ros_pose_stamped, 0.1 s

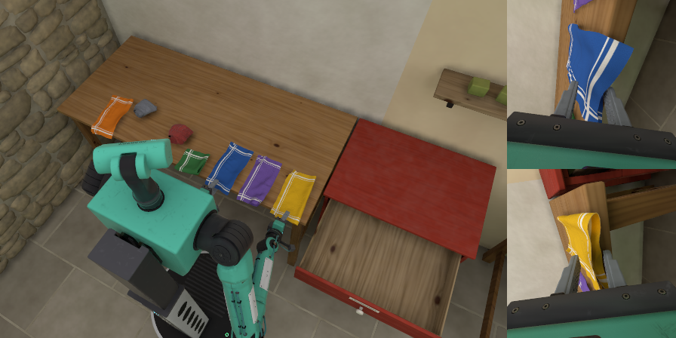R 437 -282 813, 92 0 -38, -38 0 -92, 34. L 436 95 809, 95 0 -31, -31 -2 -95, 39. Base. Camera -223 -525 2385, 45 27 -85, 47 -88 -4
right_pose: {position: {x: 0.4372, y: -0.2824, z: 0.8133}, orientation: {x: -0.589, y: 0.586, z: -0.393, w: 0.394}}
right_gripper: {position: 0.0337}
left_pose: {position: {x: 0.4356, y: 0.0952, z: 0.8088}, orientation: {x: -0.579, y: 0.565, z: -0.419, w: 0.412}}
left_gripper: {position: 0.0389}
base: {forward: 0.0000, left: 0.0000, turn_left: 0.000}

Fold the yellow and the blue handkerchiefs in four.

right_pose: {position: {x: 0.4360, y: -0.2825, z: 0.8163}, orientation: {x: -0.588, y: 0.584, z: -0.395, w: 0.396}}
right_gripper: {position: 0.0297}
left_pose: {position: {x: 0.4314, y: 0.0950, z: 0.8130}, orientation: {x: -0.578, y: 0.563, z: -0.421, w: 0.414}}
left_gripper: {position: 0.0319}
base: {forward: 0.0001, left: 0.0000, turn_left: 0.000}
